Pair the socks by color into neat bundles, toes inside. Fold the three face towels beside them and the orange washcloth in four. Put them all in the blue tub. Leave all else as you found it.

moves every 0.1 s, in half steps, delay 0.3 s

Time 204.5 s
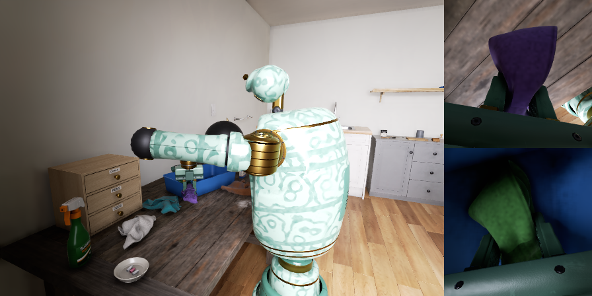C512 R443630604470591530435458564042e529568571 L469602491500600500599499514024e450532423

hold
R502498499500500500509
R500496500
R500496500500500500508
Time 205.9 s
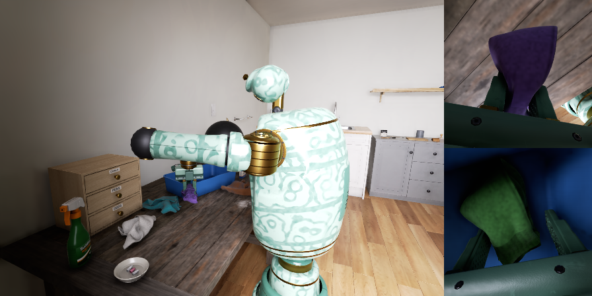C512 R443629605470591530436458564068e529567572 L469602491500600500599499514024e450532423

R517452485
R518452487
R520450486e521480525
R522448485
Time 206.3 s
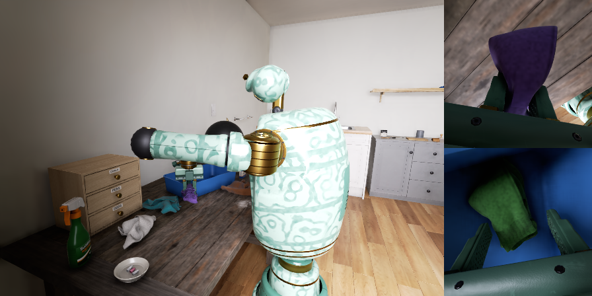C512 R446620601470590530436457563072e535566577 L469602491501600500599499514024e450532423

R524446484
R525444483
R524448484
R515466490
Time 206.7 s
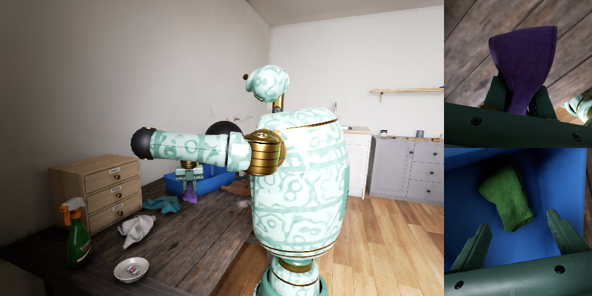C512 R451609598469590530436457563072e540562582 L469602491501600500599499514024e450532423

hold
hold
hold
R533496486495506498497
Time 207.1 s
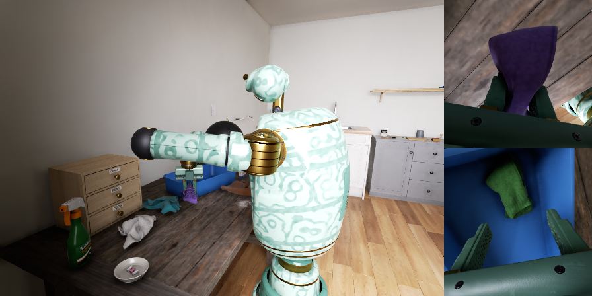C512 R454602596470590530436457564072e542560585 L469602491501600500599499514024e450532423

R565494473490514494495
R579494471488516493500
R577496470488516493500
R577498470488518493500
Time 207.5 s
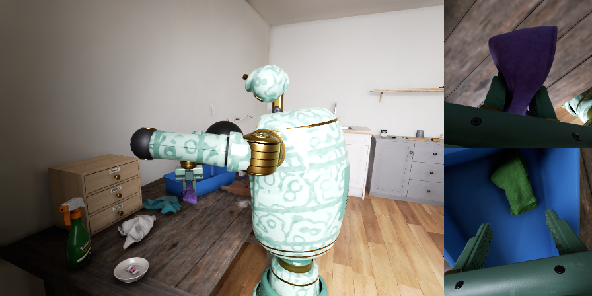C512 R461601593473592528438461568067e547560587 L469602491501600500599499514024e450532423

R576498468489518492496
R578496467489516492500
R578494467488516493497
R577496470488518493500
